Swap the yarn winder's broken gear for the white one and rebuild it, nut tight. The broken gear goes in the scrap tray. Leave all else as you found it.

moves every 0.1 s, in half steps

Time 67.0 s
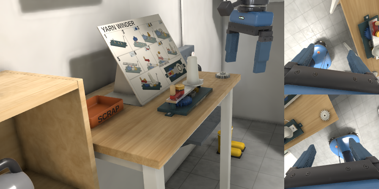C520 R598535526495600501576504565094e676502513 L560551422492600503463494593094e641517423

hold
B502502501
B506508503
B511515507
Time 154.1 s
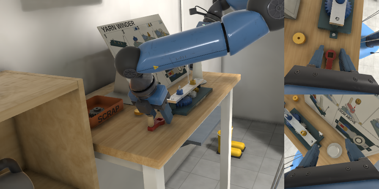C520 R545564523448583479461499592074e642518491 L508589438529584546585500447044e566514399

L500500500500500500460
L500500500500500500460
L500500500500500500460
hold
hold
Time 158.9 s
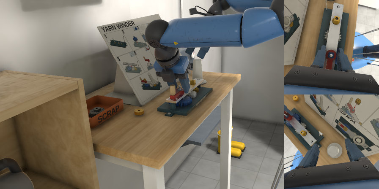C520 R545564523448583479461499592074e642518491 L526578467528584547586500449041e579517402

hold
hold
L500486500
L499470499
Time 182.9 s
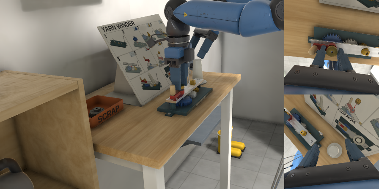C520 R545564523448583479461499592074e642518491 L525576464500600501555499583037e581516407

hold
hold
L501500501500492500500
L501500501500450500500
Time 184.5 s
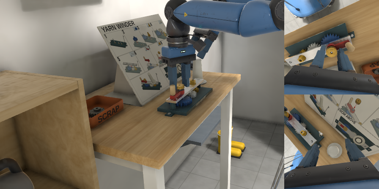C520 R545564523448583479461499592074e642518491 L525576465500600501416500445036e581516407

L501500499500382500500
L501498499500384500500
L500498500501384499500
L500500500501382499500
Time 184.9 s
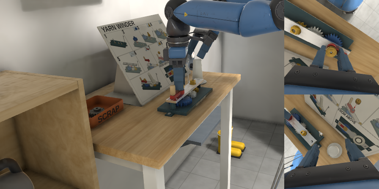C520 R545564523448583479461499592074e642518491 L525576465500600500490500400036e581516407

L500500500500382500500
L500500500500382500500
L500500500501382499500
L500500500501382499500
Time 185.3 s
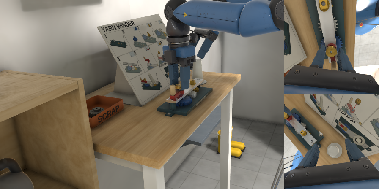C520 R545564523448583479461499592074e642518491 L525576464500600500572500431036e581516407

L500498500500384500500
L500498500500382500500
L500500500500390500464
L500500500500432500500
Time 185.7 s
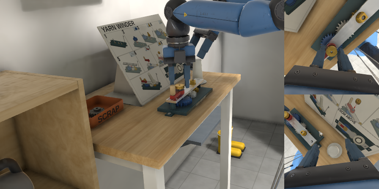C520 R545564523448583479461499592074e642518491 L525576464500600500600500505036e581516407

hold
hold
L501500499500500500500
hold
L501500499500508500500
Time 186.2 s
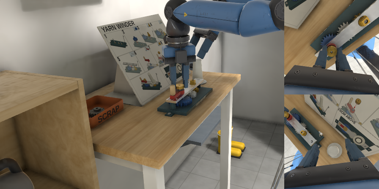C520 R545564523448583479461499592074e642518491 L525576465500600500600500510027e581516407

L501500499500550500500
L501500499500594500500
L501500499500614500500
L501500499500618500500
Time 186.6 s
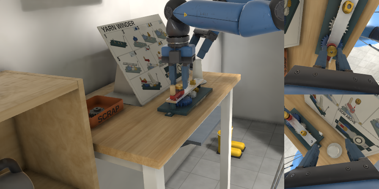C520 R545564523448583479461499592074e642518491 L525576465500600500588500452027e581516407

L501500499500618500500
L501500499499618501500
L501500499499618501500
L501500499500618500500
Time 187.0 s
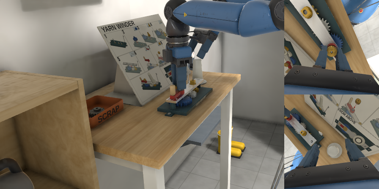C520 R545564523448583479461499592074e642518491 L524576465500600500528500404027e581516407

L503500497500618500500
L503500497500618500500
L503500497499618501500
L503500497499616501500
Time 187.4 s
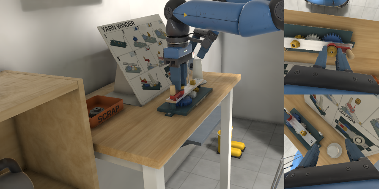C520 R545564523448583479461500592074e642518491 L525576465500600501433500426027e581516407

L503500497500616500500
L501500496497618500500
L501500496499618501500
L501500496499618501500
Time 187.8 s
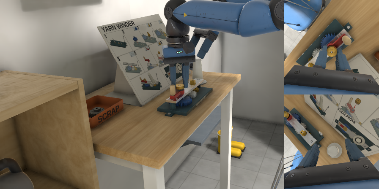C520 R545564523448583479461500592074e642518491 L525576465500600501400500506027e581516407

L501500496499618501500
L501500496499618501500
L500500497499618501500
L500500497499618501500
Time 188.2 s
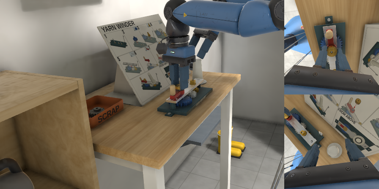C520 R545564523448583479461499592074e642518491 L525576465501600501442500582027e580516407

L500500497500618503500
L500500497500618503500
L500500497499618501500
L500500497500610500500
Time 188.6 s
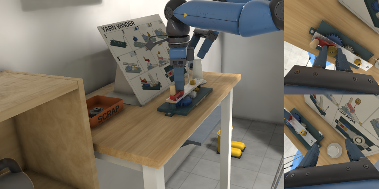C520 R545564523448583479461499592074e642518491 L525576465500600500528500596027e581516407

L499500499500568500500
hold
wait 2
L499500499500500500510
L499500499500500500509
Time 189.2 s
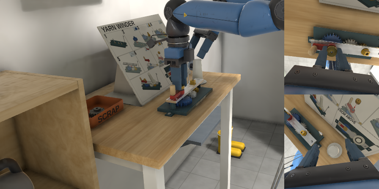C520 R545564523448583479461499592074e642518491 L525576465500600500555500583027e581516407

hold
hold
hold
hold
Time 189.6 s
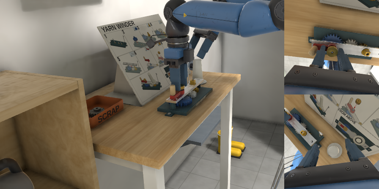C520 R545564523448583479461499592074e642518491 L525576464500600500555500583036e580516407

L501500501500476500500
L501500501500432500500
L500498500500400500500
L501498499500390500500
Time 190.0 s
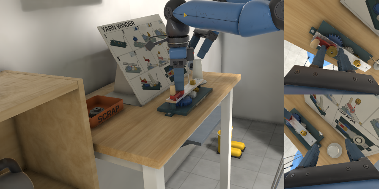C520 R545564523448583479461499592074e642518491 L525576465500600500503500600036e580516407

L501500499500392500500
L500500500500392500500
L500500500500390500500
L500500500500390500500
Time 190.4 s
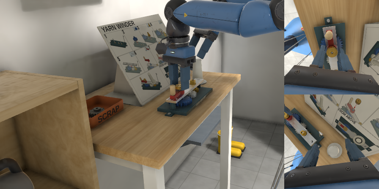C520 R545564523448583479461499592074e642518491 L525576464500600500428500569036e581516407

L500500500500390500500
L500498500500390500500
L500498500500390500500
L500500500501392499500
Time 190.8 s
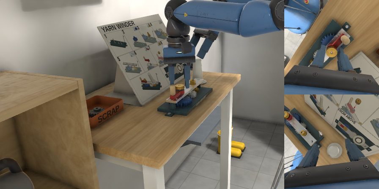C520 R545564523448583479461499592074e642518491 L525576465500600500400500492036e581516407

L500500500501392499500
L500500500500390500500
L500500500500390500500
L500500500501390499500
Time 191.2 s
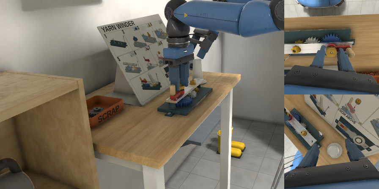C520 R545564523448583479461499592074e642518491 L525576465500600500439500421036e581516407

L501498499501390499500
L501498499500392500500
L500500500500392500500
L500500500500390500500
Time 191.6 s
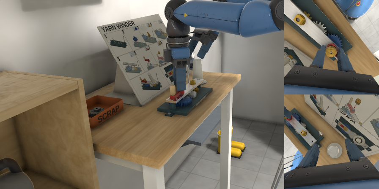C520 R545564523448583479461499592074e642518491 L525576464500600500518500402036e581516407

L500500500501390499500
L500500500501392499500
L500500500500416500464
L500498500500460500500
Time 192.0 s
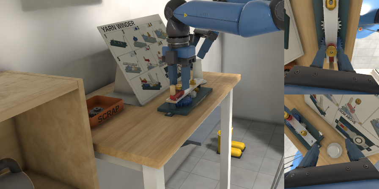C520 R545564523448583479461499592074e642518491 L525576464500600500576500435036e581516407

L500498500500490500500
hold
hold
hold
L503500500500522500500
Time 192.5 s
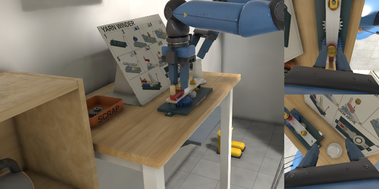C520 R545564523448583479461499592074e642518491 L525576465500600500577500436027e581516407

L503500500500562500500
L503500500500590500500
L501500499500600500500
L501500499500602500500
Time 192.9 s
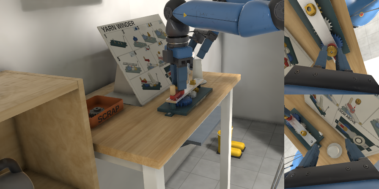C520 R545564523448583479461499592074e642518491 L524576465500600501528500404027e581516407

L503500497499600501500
L503500497499600501500
L503500497500600500500
L503500497500600500500
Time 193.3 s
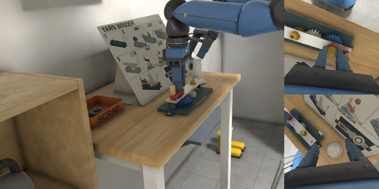C520 R545564523448583479461500592074e642518491 L524576465500600501455500411027e581516407

L503500497500600500500
L503500497500600500500
L503500497499600501500
L501500496499576501500
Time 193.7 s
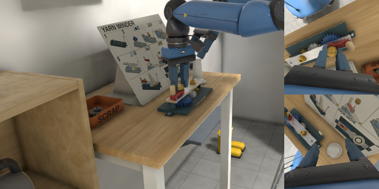C520 R545564523448583479461499592074e642518491 L525576465500600501406500466027e581516407

L501500496499538501500
hold
hold
L501500496500528500500
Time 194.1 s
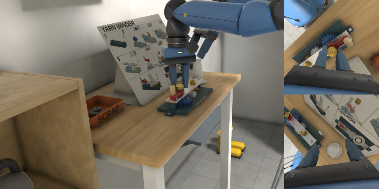C520 R545564523448583479461500592074e642518491 L525576465500600501402500482027e581516407

L501500496499558501500
L501500496499568501500
L501500496497568500500
L501500496499570501500
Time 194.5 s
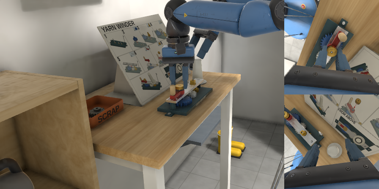C520 R545564523448583479461499592074e642518491 L525576465500600501404500528027e581516407

L501500496499572501500
L501500499500574500500
L503500500499570499500
L503500500499552499500
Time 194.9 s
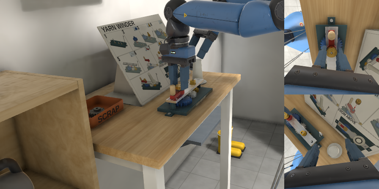C520 R545564523448583479461499592074e642518491 L524576465500600500429500571029e581516407

L503500500500536500500
L501500499500526500500
L501500499500522500500
L501500499500522500500
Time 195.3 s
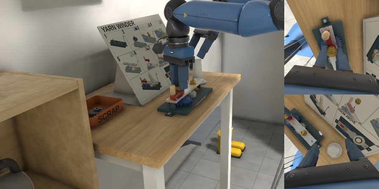C520 R545564523448583479461499592074e642518491 L525576465500600500448500585028e581516407

L501500499500526500500
L501500499500542500500
L501500499500558500500
L500500500500486500500
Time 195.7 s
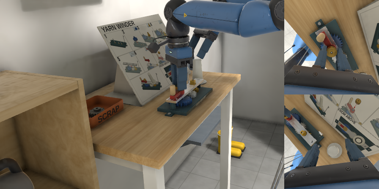C520 R545564523448583479461499592074e642518491 L525576465500600501473499596029e581516407

hold
hold
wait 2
L500498500500502500514
hold
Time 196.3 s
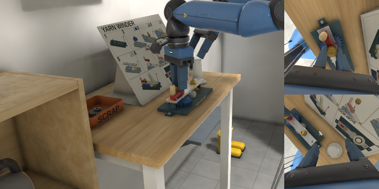C520 R545564523448583479461499592074e642518491 L525576465500600500456500590027e581516407

hold
hold
hold
hold
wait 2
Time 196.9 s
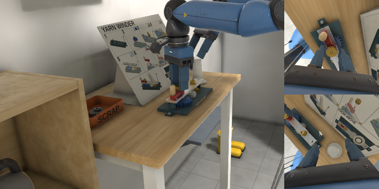C520 R545564523448583479461499592074e642518491 L525576465500600500457500590041e581516407

R500510500500500500488 L501490499
R500524500 L501474499
R500542500 L497452497501498501500
R500558500 L493436493503496503500
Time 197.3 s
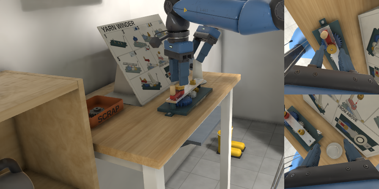C520 R545569523448583479461500592062e642518491 L524570464499600501457499590041e581516407

R500562500 L483432477507492510500
R500554500 L471438462511486517500
R501538499 L457454442515480524500
R501524499 L444468429521474530500
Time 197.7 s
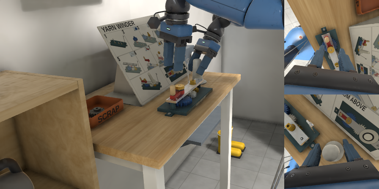C520 R545581523448583478461500592062e641517492 L518557457487599509449486585041e585517401

R501510499 L441476423524472533500
R501502499500500500460 L441480423522472534500
R500500500500500500460 L444480429520474531500
R501500501500500500460 L452482437517476528500
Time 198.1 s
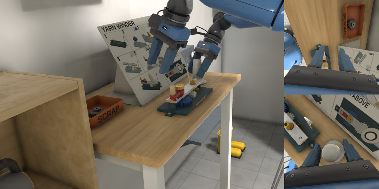C520 R545583523448583479461500592062e641517492 L506552440461590520440459568041e597518393

L466488454513482521500
L479494473507490513500
R500500500500500500460 L489496486504496507500
R499500499500500500461
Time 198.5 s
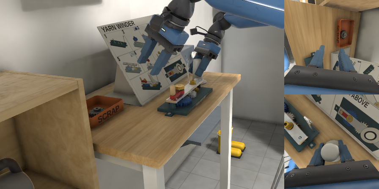C520 R545583523448583479461500592038e641517492 L501550433450584522439448560041e603517391

hold
hold
hold
R500488500
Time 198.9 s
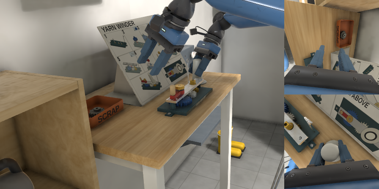C520 R545582523448583478461500592038e641517492 L501550433449584522439448560041e603517391

R500472500
R500448500
R500426497
R501412493
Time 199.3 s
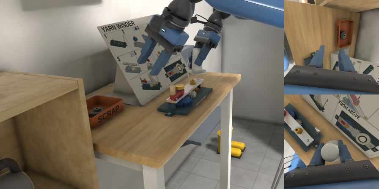C520 R545569522448583479461499592038e642518491 L500550433449584522439448560041e603517391

R503406486
R504406476
R506412466500498500500
R510434451500496500500
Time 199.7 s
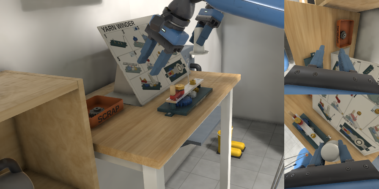C520 R546549516448583479461499592038e644518490 L500550433449584522439448560041e603517391

R512458438
R506486429499496499500
R494508425497494500500
R471520422499494501500
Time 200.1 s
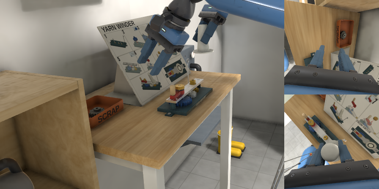C520 R547548500449583477458500591038e649518487 L501550433449584522439448560041e603517391

R450524426
R447536437500496500500
R455548452
R471560470499498501500
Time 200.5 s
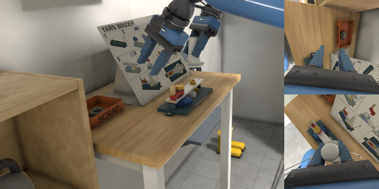C520 R536557488450583476455499590038e644518488 L500550433449584522439448560041e603517391

R486564486
R496550496
R500532500
R501516501
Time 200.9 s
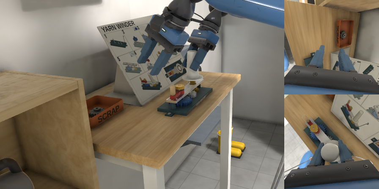C520 R535567486450583475455500589038e644518488 L501550433449584522439448560041e603517391

hold
hold
hold
R500500500
R500502500
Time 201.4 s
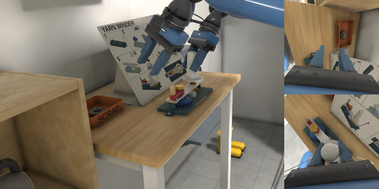C520 R535567486450583475455500589038e644518488 L500550433449584522439448560041e603517391

R500506500
R500508500
R500510500
R500510500
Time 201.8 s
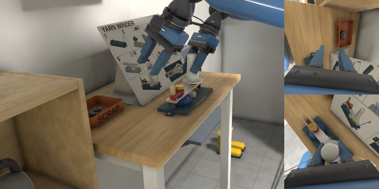C520 R535569486450583475455500589038e644518488 L500550433449584522439448560041e603517391

R500510500
R500510500
R500510500
hold
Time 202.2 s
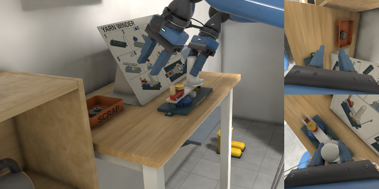C520 R535571486450583475455500589038e643518488 L501550433449584522439448560041e603517391

hold
R500500500500500500524
hold
hold
hold
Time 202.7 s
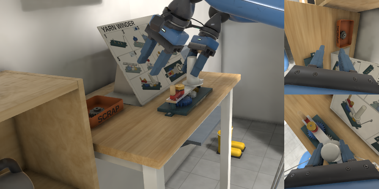C520 R535571486450583475455500589052e643518488 L500550433449584522439448560041e603517391

hold
R500500500
hold
hold
R500488500
